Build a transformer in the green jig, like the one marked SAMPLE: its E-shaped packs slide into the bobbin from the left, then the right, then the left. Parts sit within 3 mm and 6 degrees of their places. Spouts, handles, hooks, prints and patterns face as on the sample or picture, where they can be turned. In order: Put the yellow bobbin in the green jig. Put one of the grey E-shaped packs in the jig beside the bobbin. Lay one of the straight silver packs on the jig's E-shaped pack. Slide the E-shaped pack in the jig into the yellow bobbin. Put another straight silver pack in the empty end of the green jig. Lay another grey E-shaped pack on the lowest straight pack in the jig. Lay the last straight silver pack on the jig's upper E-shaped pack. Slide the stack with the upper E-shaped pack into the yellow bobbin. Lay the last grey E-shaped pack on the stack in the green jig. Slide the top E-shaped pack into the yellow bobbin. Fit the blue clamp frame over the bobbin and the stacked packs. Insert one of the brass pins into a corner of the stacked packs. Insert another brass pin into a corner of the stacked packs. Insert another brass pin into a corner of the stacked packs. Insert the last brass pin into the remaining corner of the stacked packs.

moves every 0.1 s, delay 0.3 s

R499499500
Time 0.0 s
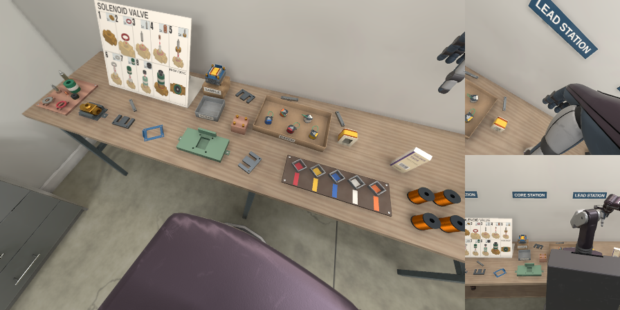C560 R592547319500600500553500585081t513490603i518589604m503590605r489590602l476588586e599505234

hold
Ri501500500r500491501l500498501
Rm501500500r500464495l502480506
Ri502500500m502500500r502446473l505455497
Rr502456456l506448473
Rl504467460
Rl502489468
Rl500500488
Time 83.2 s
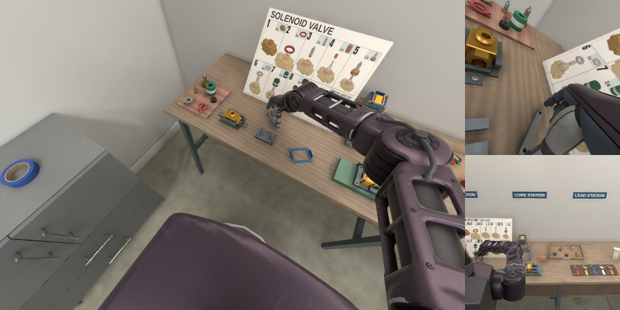C560 R539629367500600501470499595057t513492604i513587605m505537562r492534555l482533550e570565285

hold
Rt500507501i500495501
Rt500508501
Ri500495500
Rt500506500i500495500
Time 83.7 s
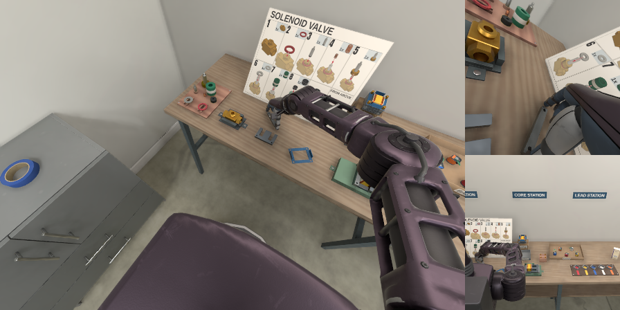C560 R540631367500600501470499595057t513492604i513587605m505537562r492534555l482533550e569567285

Rt500506500i500495500
Rt500506500i500494500
Rt500504501i500497501
Rt500509501i500492501m500500499r500500499l501500499
Rt500514501i500488501m500500497r500500497l501500498
Rt500515501i500487501
Rt501515501m500500497l500500498
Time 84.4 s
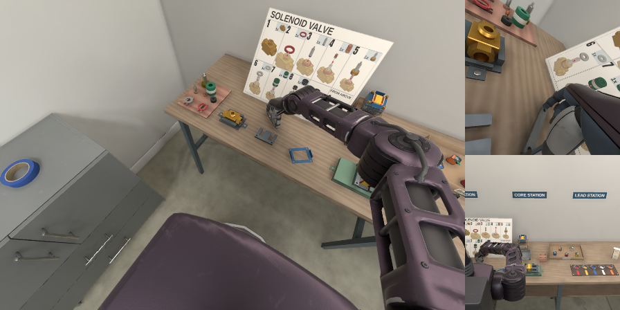C560 R540631367500600501470499595048t513498604i513579605m505537562r492534555l482533550e569567285

Ri501487501m500500497r500500498l500500498
Rr500500498
Rm500500497r500500498l501500498
hold
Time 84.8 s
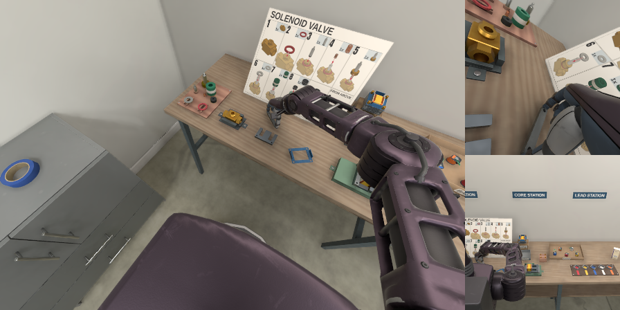C560 R540631367500600501470499595046t512499604i512578606m505537559r492534553l482533548e569567285

Rm500500498r500500498l500500498
R500499499m500500498r500500498
R500495499
R505489495500502500500e511488497
R512483487501504500500m500501498r499501499l500501499e524480491
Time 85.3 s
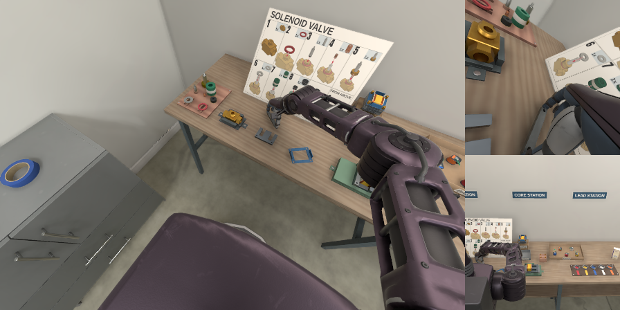C560 R540631367500600501470499595046t512499604i513578606m505537555r492533550l482533545e569567285

R523481477500508500500
R534483467500511500500
R541485460500514500500
R544487456500515500500r500501499l500501499
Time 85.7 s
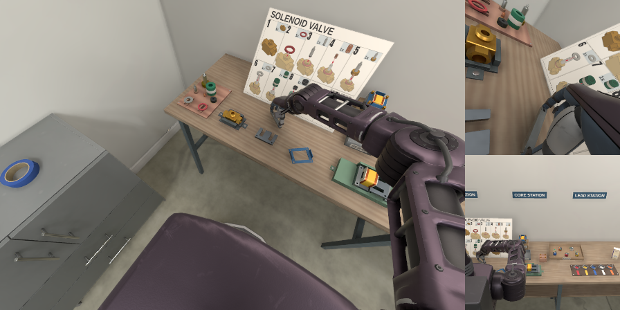C560 R542628364500600501472499596046t513499604i513579606m505537554r492534549l482533544e574562283

R544488456500515500500e540490459
R545489456499515500500e535490458
R545489456499515500500e532490455
R545490456499516500500e528493453
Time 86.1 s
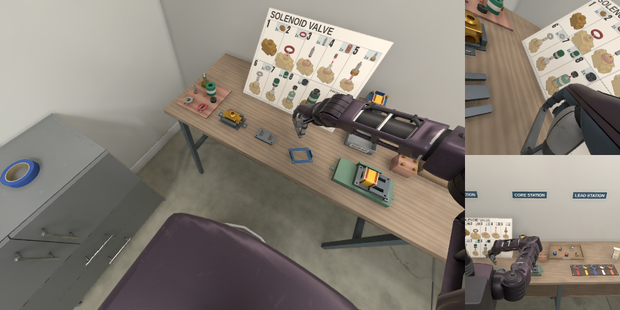C560 R560621347500600502493498600046t513499604i513579606m505538552r491535548l482535543e592556271

R546489456499516500500e525493450
R545489456499515500500e520494451
R545490455499515500500e517495448
R545491456500516500500e513493449
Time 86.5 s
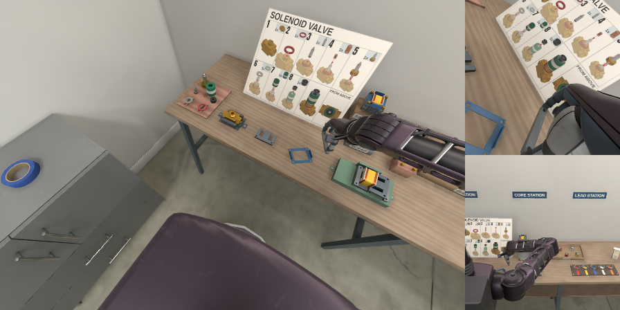C560 R579617329500600502515498599046t513499604i513579606m505538552r491535547l482535543e606553252

R545495457500515499500
R545501457499515499500
R539508461499513500500
R532516468499511500500
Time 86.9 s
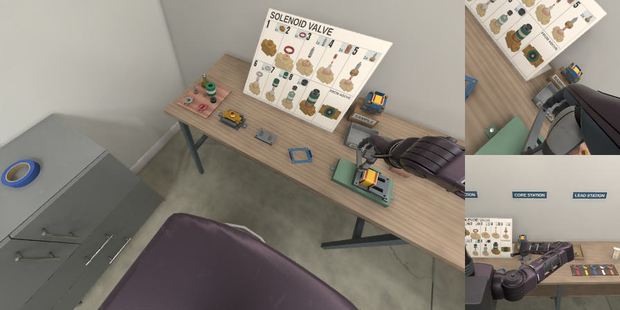C560 R597613311500600502536498593046t513499604i513579606m505538552r491535547l482535543e613550231

R521518479500508500500
R510515490
R503509496
R500504499499500499500
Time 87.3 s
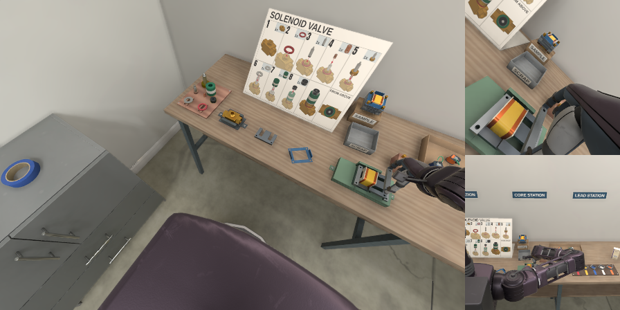C560 R613618296501600501552499585046t513499604i513579606m505538552r491535547l482535543e614551214

hold
hold
hold
R499501501499500500500
